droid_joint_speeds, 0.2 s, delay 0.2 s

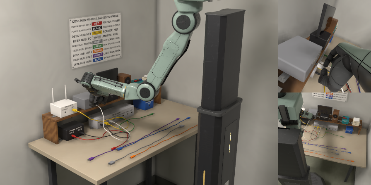R joints -17 22 78 -43 -97 110, 663 12 952, 29 -7 -95, -7 -100 5, 0, tips 24 42 128, 25 68 130, 8 54 75, -14 52 66. Torso joints 789. Base. Camera -827 1601 1760, 56 -76 -32, -80 -59 0

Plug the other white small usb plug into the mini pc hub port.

[0.01, 0.04, -0.05, 0.00, 0.02, 0.00, 0.99, 0.000, 0.000, 0.000, 0.000, 0.000, 0.000, 0.000, 0.000, 0.000, 0.000, 0.000, 0.000, 0.000, 0.000, 0.000, 0.00]
